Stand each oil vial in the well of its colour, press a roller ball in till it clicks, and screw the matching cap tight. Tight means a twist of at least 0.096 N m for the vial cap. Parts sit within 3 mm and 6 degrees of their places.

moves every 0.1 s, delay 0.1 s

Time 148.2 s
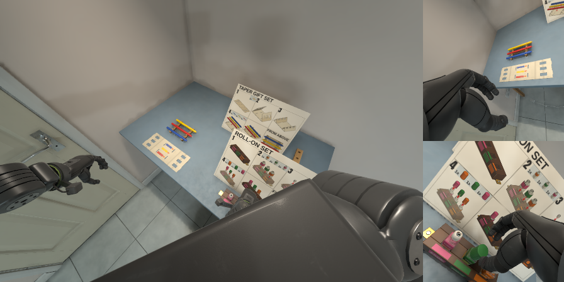C555 R533656285500600500560500580037t513515604i520564605m505564605r491534555l482533549e565604205 L409609294500600500505500400036t513485604i520437605m506437605r492466555l482468550e373546208

hold
hold
hold
hold
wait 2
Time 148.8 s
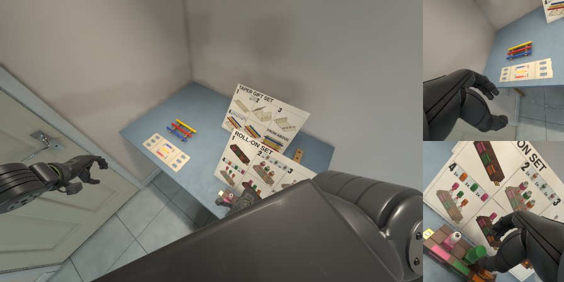C555 R533655284500600500560500580036t513515604i520564605m505564605r491534555l482533549e565604205 L409609294500600500505500400036t513485604i520437605m506437605r492466555l482468550e373546208

R502501500
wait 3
R502502500500495500500l501499501
R502504500500489500500t500505500i500498500m500498500l501499500
R502506500500483500500t500501500i500499500m500499500l501500501
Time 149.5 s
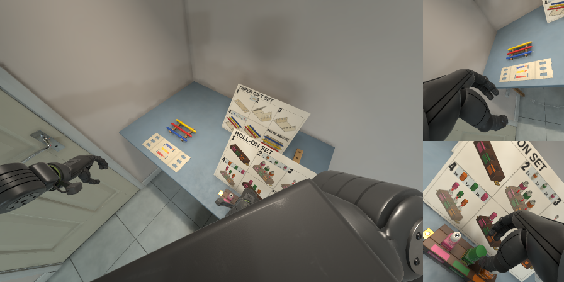C555 R533655285500600500559500580036t513515604i520564605m505564605r491534555l482533550e565604205 L409609294500600500505500400036t513485604i520437605m506437605r492466555l482468550e373546208

R502508499500479501500t500506499i499497500m500497500l500500499
R502509499500476501500t500499500i500500501m501500500l500500501
R502510499500475501500i500501500
R502510499500475500500i500501500m500501500
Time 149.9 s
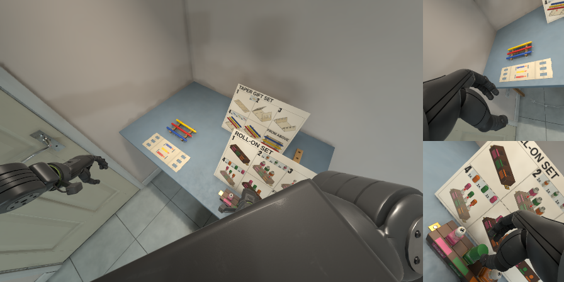C555 R533658284500600500541500591030t513519604i520562605m505562605r492534555l482533550e575602208 L409609294500600500505500400036t513485604i520437605m506437605r492466555l482468550e373546208

R502510499500475500500
R501510499500475500500e539492525
R501511500499475500500
R501511500499475501500
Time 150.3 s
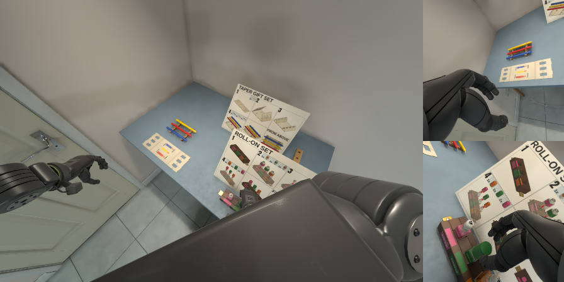C555 R533661284501600500514500599033t513517604i520563605m505563605r492534555l482533551e587599214 L409609294500600500505500400036t513485604i520437605m506437605r492466555l482468550e373546208

R501510500500476501500l500500499
R501508500500480501500
R501507500500484500500
R501504500500490500500
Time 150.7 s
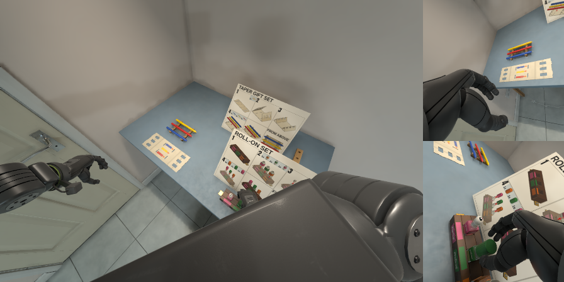C555 R533664284500600500487500599034t513516604i520563605m505563605r492534555l482533550e597596223 L408609294500600500505500400036t513485604i520437605m506437605r492466555l482468550e373546207

hold
hold
R501500499
hold
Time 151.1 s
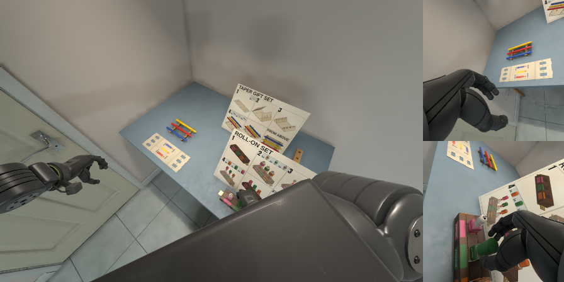C555 R533666284500600500478500598034t513516604i520563605m505563605r492534555l482533550e600596226 L409609294500600500505500400036t513485604i520437605m506437605r492466555l482468550e373546208

hold
Rt500506500i500495500m500495500
R500500500t500511500i500489500m500489500
Rt500512500i500488500m500488500
Rt500502500i500498500m500499500
